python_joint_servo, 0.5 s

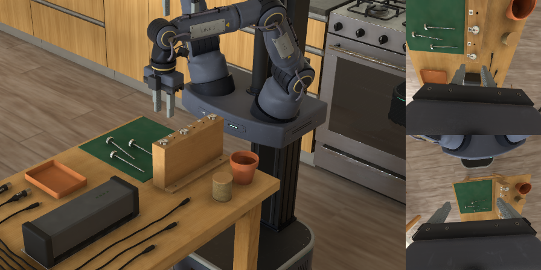R joints -58 7 -12 84 -13 103 45, 301 -69 1221, 0 0 -100, 0 100 0, 110. L joints -16 40 3 60 -21 87 21, 564 129 1066, 0 0 -100, -2 100 0, 38. Torso joints 494. Camera 1716 1326 1928, -64 -59 -49, -68 73 2
right.servo_j([-1.016, 0.129, -0.213, 1.463, -0.220, 1.804, 0.778])
right.gripper.move(0.110)
left.servo_j([-0.273, 0.698, 0.045, 1.045, -0.364, 1.513, 0.371])
left.gripper.move(0.038)
torso.move(0.494)

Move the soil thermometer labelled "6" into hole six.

finish()
